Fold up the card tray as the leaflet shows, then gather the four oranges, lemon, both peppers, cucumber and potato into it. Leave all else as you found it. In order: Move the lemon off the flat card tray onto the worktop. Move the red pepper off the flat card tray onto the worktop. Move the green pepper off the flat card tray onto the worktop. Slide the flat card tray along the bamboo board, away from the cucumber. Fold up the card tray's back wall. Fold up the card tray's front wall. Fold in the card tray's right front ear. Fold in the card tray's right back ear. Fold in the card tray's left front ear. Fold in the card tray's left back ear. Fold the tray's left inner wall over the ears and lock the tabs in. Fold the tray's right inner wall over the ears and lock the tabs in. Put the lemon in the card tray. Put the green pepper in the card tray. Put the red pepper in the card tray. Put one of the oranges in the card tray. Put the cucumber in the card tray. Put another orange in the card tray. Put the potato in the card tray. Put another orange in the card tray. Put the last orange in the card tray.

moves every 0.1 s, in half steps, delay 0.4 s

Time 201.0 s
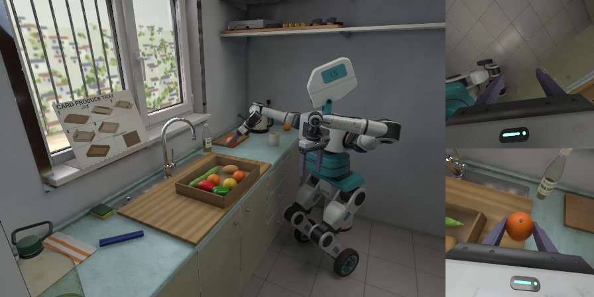C522 R506660666439575525536499593068e556616723 L600652536500600500412500453089e672596519

R480486370498468496500
R482486371498468494500
R480490371498468496500
R479498374498466496500
R478532392497472497500
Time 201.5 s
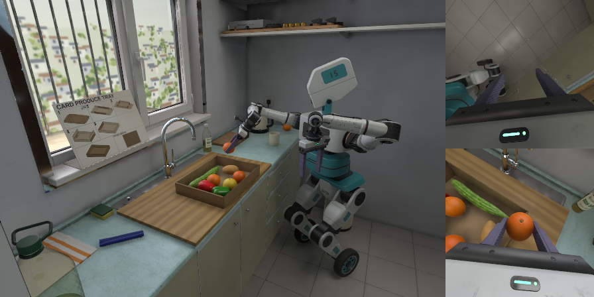C522 R500657630439579506507498600068e551611700 L600652536500600500412500453089e672596519

R476568417497480499500
R475590452
R479594481
R486576497
R490554502498500501514
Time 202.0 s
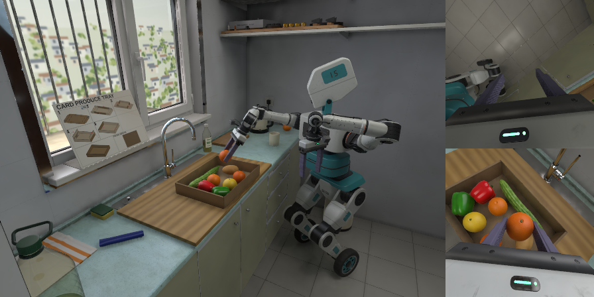C522 R496658596444582488478499598068e552613676 L600652536500600500412500453089e672596519

R494528502
hold
hold
hold
hold
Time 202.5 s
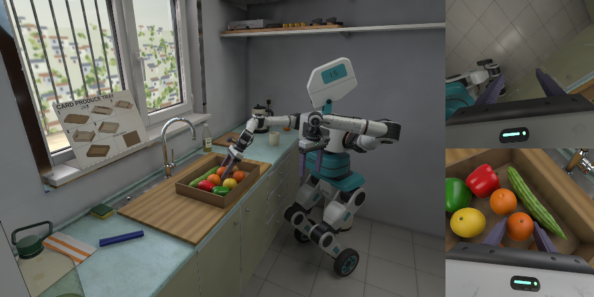C522 R491680589445582485474500596068e552624671 L600652536500600500412500453089e672596519

hold
hold
hold
hold
hold
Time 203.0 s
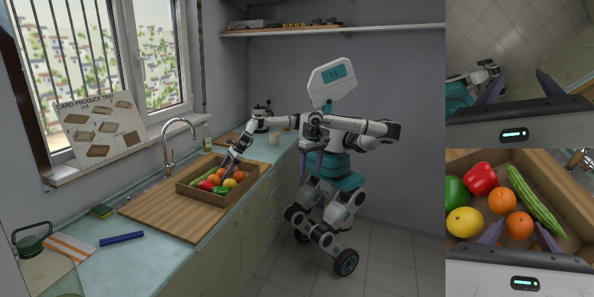C522 R491681589445582485474500596082e551624671 L600652536500600500412500453089e672596519

R502500499
hold
hold
R500500500
hold
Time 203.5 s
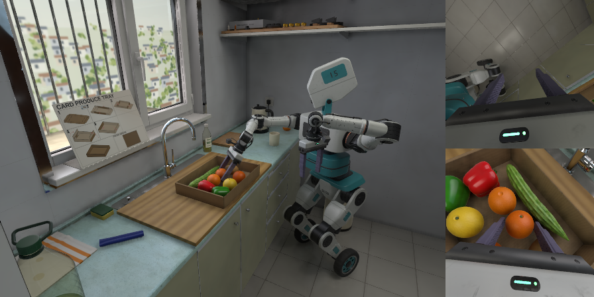C522 R491681589445582485474500596082e551624671 L600652536500600500412500453089e672596519

hold
R500494500e500492500 L500494500e500494500
R500480500e500480500 L500480500e500480500
R500464500e500466500 L500464500e500466500
R501454502e500458500 L500452500e500458500
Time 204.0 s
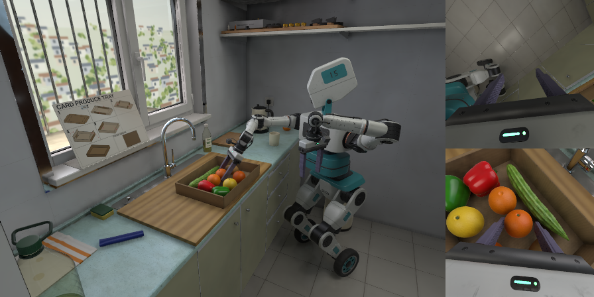C522 R491681589445582485474500596082e551624671 L600652536500600500412500453089e672596519

R500448500e500454500 L500448500e499454503
R500454500e502456499 L500456500e499456503
R500462500e499460498 L500462500e500462500
R500462500e500462500 L500462500e500462500
R500464500e500464500 L500464500e500462500
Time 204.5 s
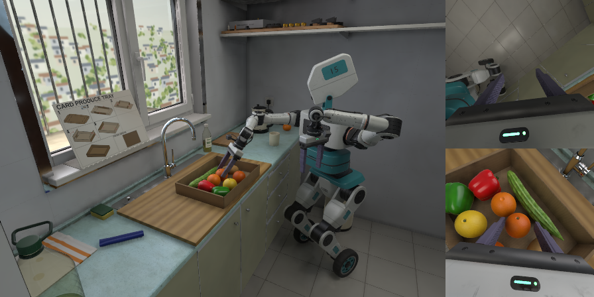C522 R491673589445582485474500596082e551618671 L600645536500600500412500453089e672590520

R500464500e500464500 L500464500e500462500
R500464500e500462500 L500464500e499462498
R500470500e500464500 L500470500e501462497
R500484500e500478500 L500484500e501476497
hold
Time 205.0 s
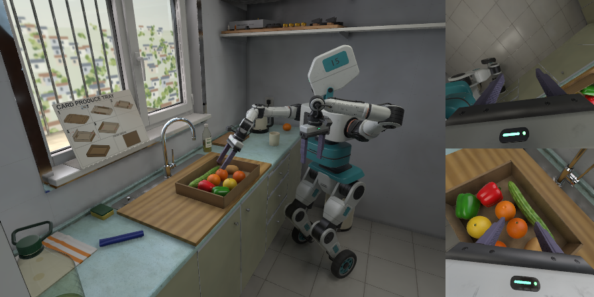C522 R491662589445582485474500596082e552606671 L600633536500600500412500453089e672578520

hold
hold
hold
hold
B500500494
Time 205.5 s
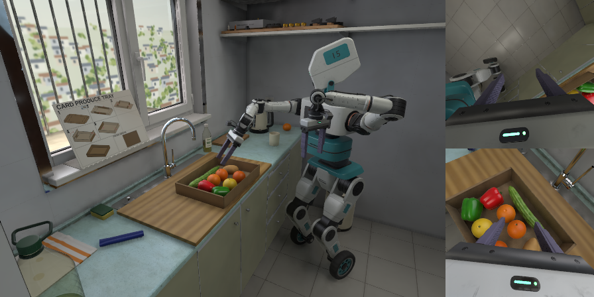C522 R491656589445582485474500596082e551599671 L600627536500600500412500453089e672571519

B500500479
R499500503 B500500461
R498500505 B500500447
L497500503 B500500440
B500500441
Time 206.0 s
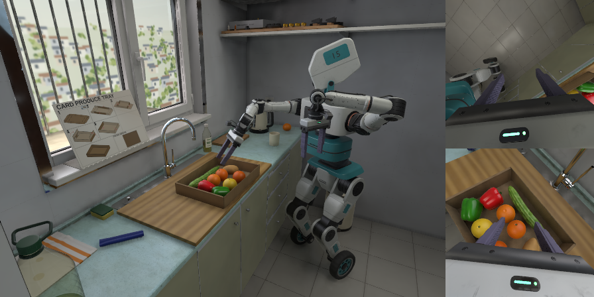C522 R491656590445582485474500597082e552599672 L599627536500600500411500454089e672571519

R500500500 B500500450
B500500464
R501500497 L501500497 B500500482
L503500497
R502500495
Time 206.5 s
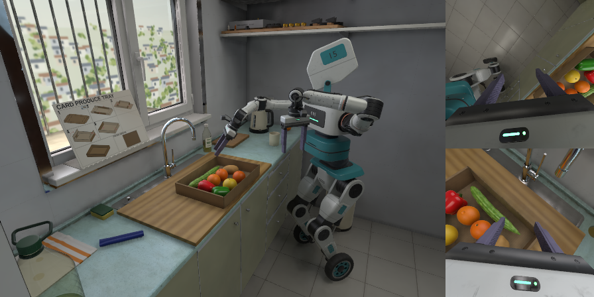C522 R483656625443582496493500600082e559599693 L579627551500600500404500471089e647571521

hold
hold
R511472515499502498500
R527444532500506496500
R552446561500512494500
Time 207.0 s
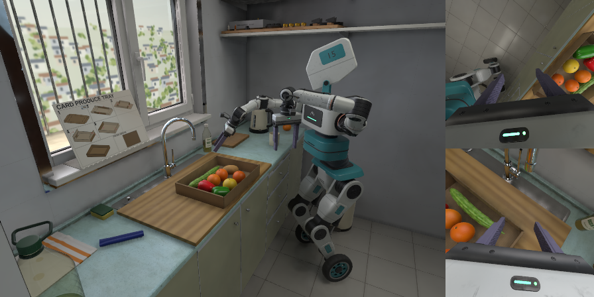C522 R482656637443582500500500600082e562599700 L573627557500600500402500478089e639571522

R571466585498516490500
R579484599499518487500
R583494599499520487500
R583500599499520487500
R584502601499520487500
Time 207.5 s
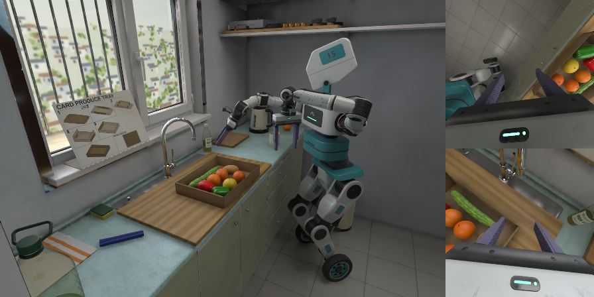C522 R489647644445583502505501600082e563594708 L573627557500600500402500478089e639571522

R585504603496520486500
R586504601496520486503
R586504601496520486500
R585506599496520486504
R585506599496520486500
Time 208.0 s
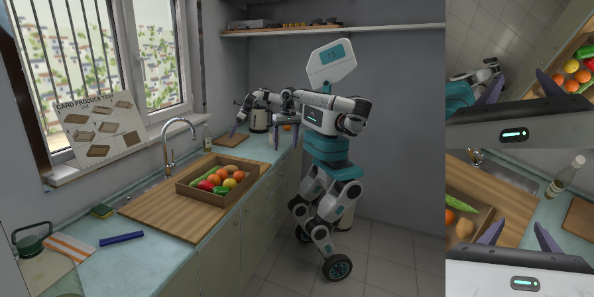C522 R511645671454588509522502598082e570592734 L573627557500600500402500478089e639571522

R585506599497522488500
R585508599497520488503
R585510599495520487505
R585510599495520487500
R585510599495520489503
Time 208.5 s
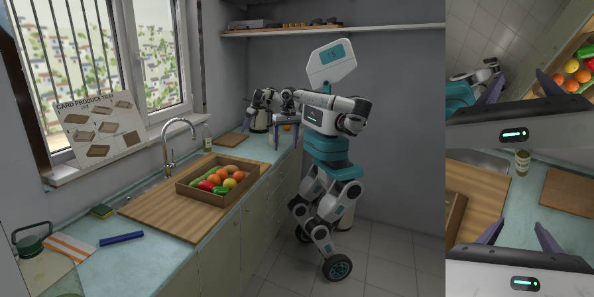C522 R534646698465593512540503592086e587596758 L573627557500600500402500478089e639571522

R583508599493520490500
R583510599493520490500e622546527
R584510597493520490500e619550515
R584512595491520489504e625532504
R584512597491520489500e631506492
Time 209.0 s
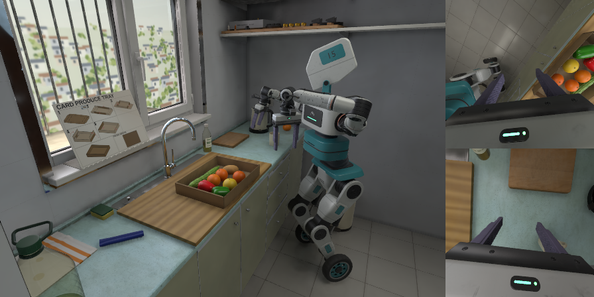C522 R557648724476596512556503583094e614605775 L573627557500600500402500478089e639571522

R585510599493520490503e636480482
R584508597492520492500e635458469
R584508595492520492500e619446458
R582508596493520494500e597464457
R581508594493520494500e571492463
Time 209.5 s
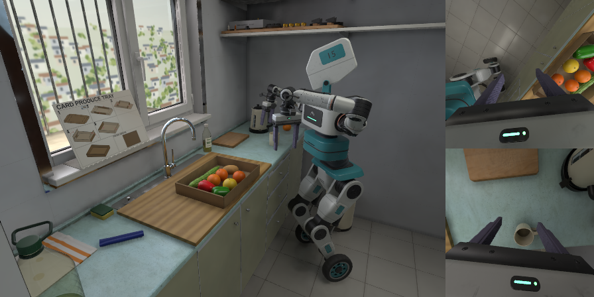C522 R580651751486599507571505571098e650614778 L573627557500600500402500478089e639571522

R583512593491520493500
R581514594491520493500
R578516597491520493500
R572518600490520491500e502502499
R567522602489522489500e481496512
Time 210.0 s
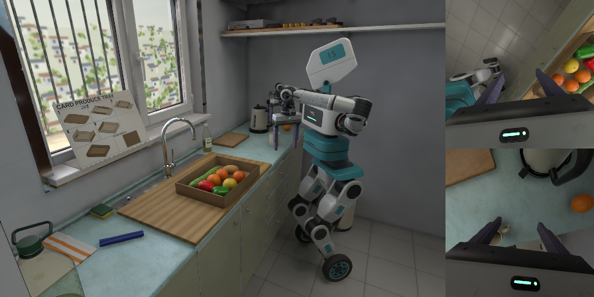C522 R603653777493600501583505556101e679606768 L573627557500600500402500478089e639571522

R559526603489522489500e467472520
R552530602491520489500e454472526
R543532597491520489500
R533536579492516491500
R522538558495512493500
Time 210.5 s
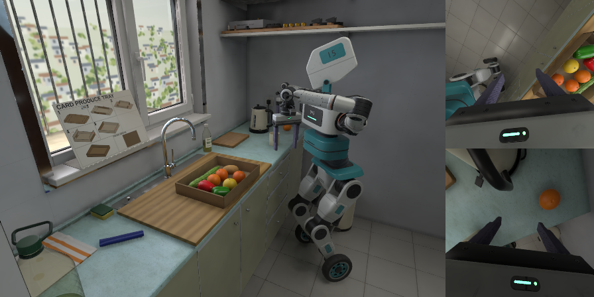C522 R623658804498599490592505538101e683606766 L573627557500600500402500478089e639571522

R509526531498506496500
R500510511
hold
hold
hold
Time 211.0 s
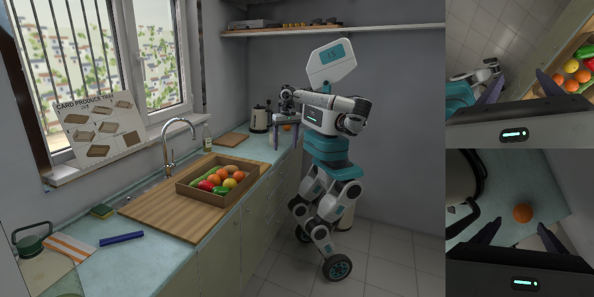C522 R635666827503598479598501522101e667603774 L573627557500600500402500478089e639571522

hold
R497500499
R496500500
hold
hold
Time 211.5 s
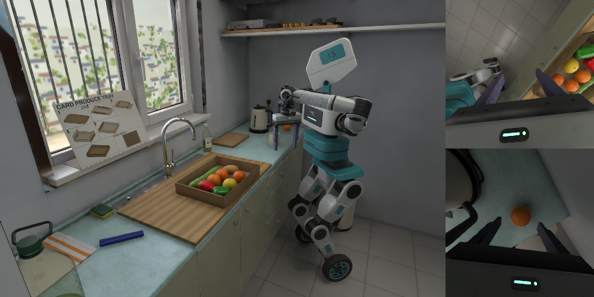C522 R635668828504598480598500521101e666603775 L573627557500600500402500478089e639571522

hold
R505530496500500500495
R509558490
R508572488
R505572487
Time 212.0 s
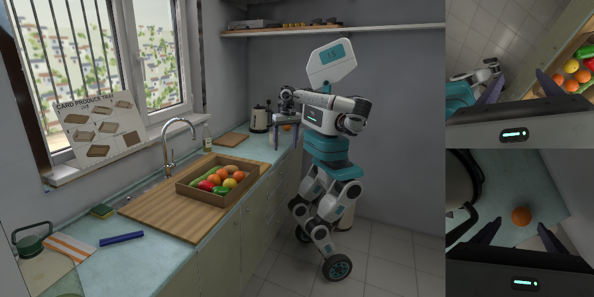C522 R635668828504598480598500522101e666603775 L573627557500600500402500478089e639571522

R503562488500500500495
R502546490e507526497
R500524496500500500495
R499506498
hold
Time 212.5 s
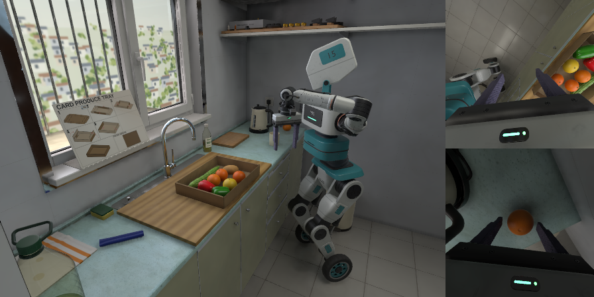C522 R636684825504598479598500522091e669609774 L573627557500600500402500478089e639571522

R500500500500500500495
hold
R500500500500500500495
R500500500
R500500500500500500495
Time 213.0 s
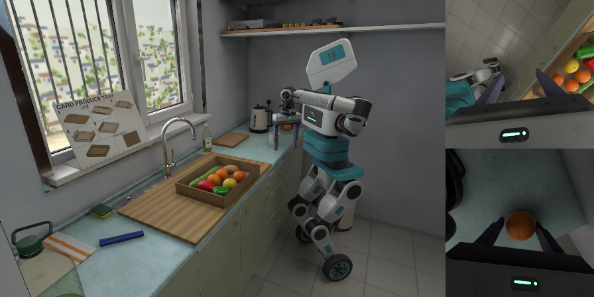C522 R637688824504598479598500522081e670612773 L573627557500600500402500478089e639572522

hold
R500500500500500500495
hold
R499488503500500500495
R500468504
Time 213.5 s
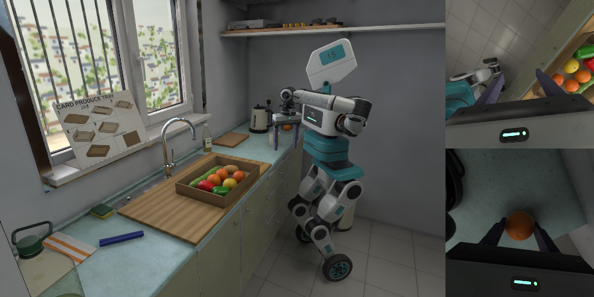C522 R637689824504598479598500522073e670612773 L573627557500600500402500478089e639572522

R498448505500500500505
R497432508
R499444507
R499474503500500500505
R500494500
hold
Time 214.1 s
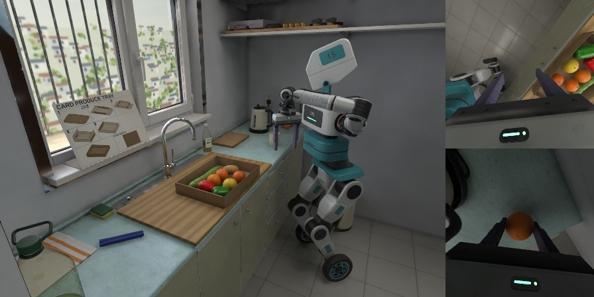C522 R636682825504598479598500521071e669609773 L573627557500600500402500478089e639572522

hold
hold
hold
R503498501
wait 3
R486470473
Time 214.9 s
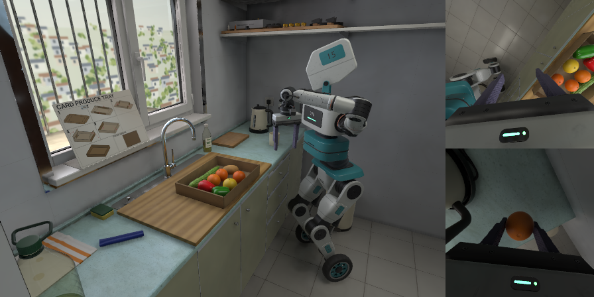C522 R636675826504598479598500522071e669606774 L573627557500600500402500478089e639572522

R471442447498502501500e532484484
R458434422499502503500e539468479
R449444404497504503500e536462478
R445452395e532470478
R443458391496502502500e523484484
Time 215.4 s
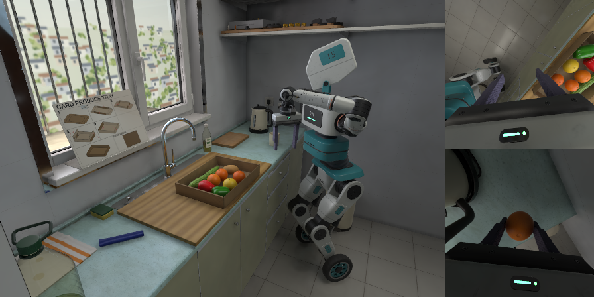C522 R634671822504598480598500521071e670605773 L573627557500600500402500478089e639572522

R444468387
R444474387
R445480386
R445484384
R445486384497500499500
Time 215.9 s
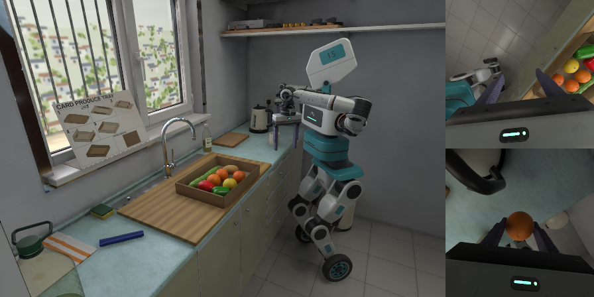C522 R620657796503598480598501519071e680597767 L573627557500600500402500478089e639571522

R445488384e461496521
R444490383497500499500e453502527
R445492384497500499500
R445492384499498498500
R442492383499498498500
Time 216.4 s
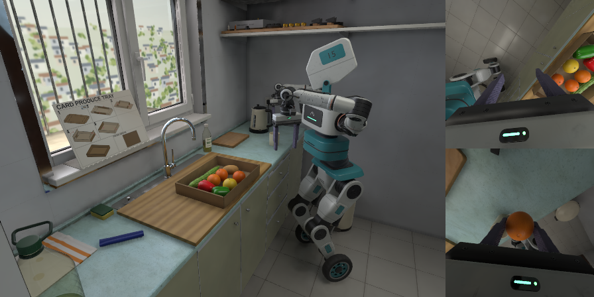C522 R606653765504598480598500519071e678594767 L573627557500600500402500478089e639571522

R442492383499500498500
R444492383499500498500
R444492383
R444492383497498499500
R445494384498498496500
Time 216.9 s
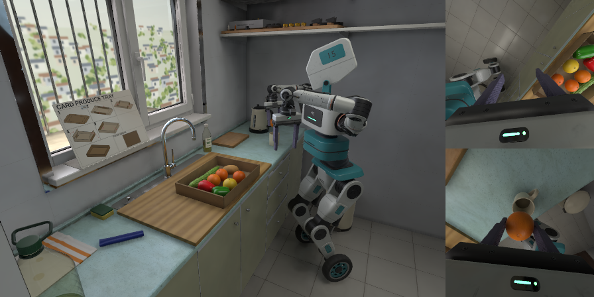C522 R591651733507598481598497520071e658593776 L573627557500600500402500478089e639571522

R445494384e326572439
R444494383499500498500e345550416
R447492384499498498500e370524409
R448494383498498496500e394496408
R447492384e411476407
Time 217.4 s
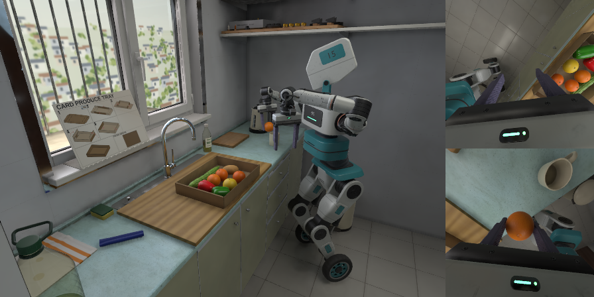C522 R576649702510598481598494521071e613608775 L573627557500600500402500478089e639571522

R445492386499498498500e422474403
R447490385498498496500e435466402
R447490384498498496500e446466397 Le499498498
R445490386e454478391
R445496384497500499500e465486387 Le500500500
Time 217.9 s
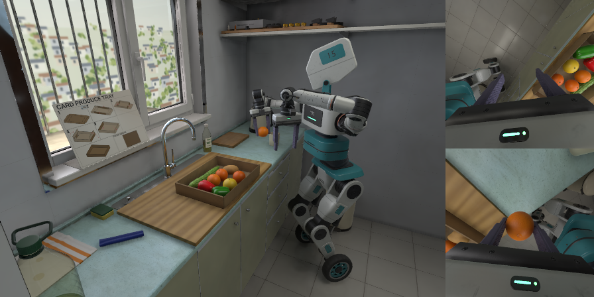C522 R561648670513597482597491522071e578612750 L573627557500600500402500478089e639571522

R445500384497498497500
R444510387
R444520387497500503500
R446542393497502508500
R447560401497502512500
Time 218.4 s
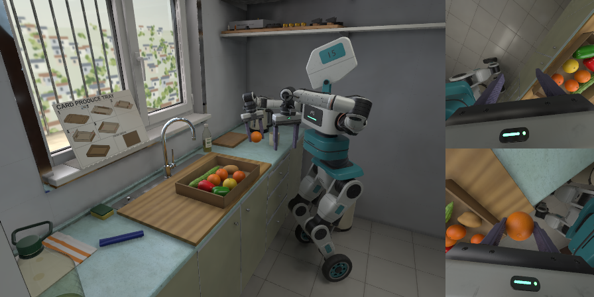C522 R547646639518597483596486524071e563605719 L573627557500600500402500478089e639571522

R453580414495502515500
R458592427495504515500
R466596445495504513500
R476592463497502512500
R485574480
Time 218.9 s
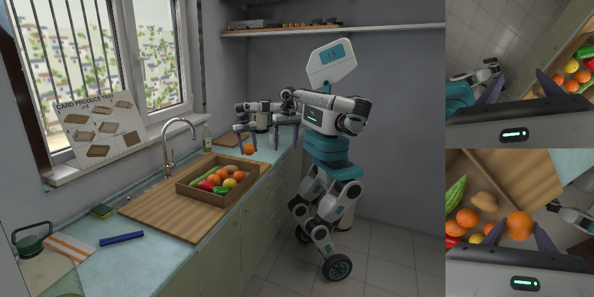C522 R533657610514597482597490524071e563604686 L573627557500600500402500478089e639571522

R492552491497500503514
R495528498
hold
hold
hold
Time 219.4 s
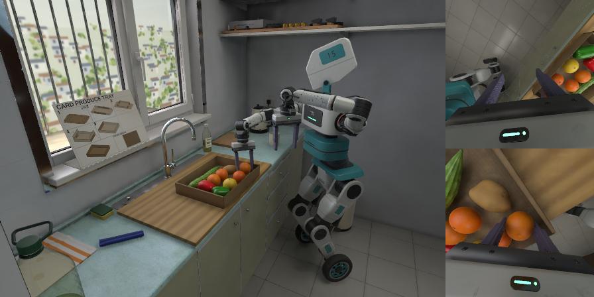C522 R527679598505598480598499522071e568614672 L573627557500600500402500478089e639571522

hold
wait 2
R499464503
R499426509502502499500
R500404530503504497500
R504404557507504495500
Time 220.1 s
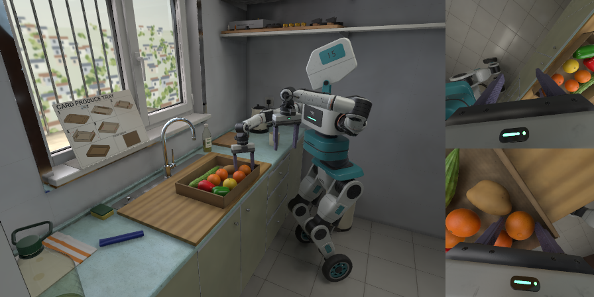C522 R526681598505598479598500522085e568616672 L573627557500600500402500478089e639571522

R512430586507502497500
R522460608508500499503
R527478621509500501500
R530484626509498501504
R530488628509498501500
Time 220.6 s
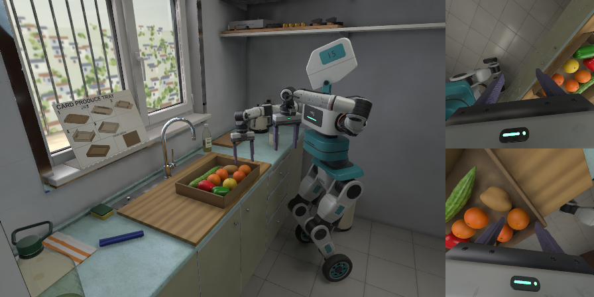C522 R526663605506598482598498519085e565606678 L573627557500600500402500478089e639571522

R529490631509498501500
R529492631509498501500
R531492630510498502500
R530492628512498502500
R530492626511498500500
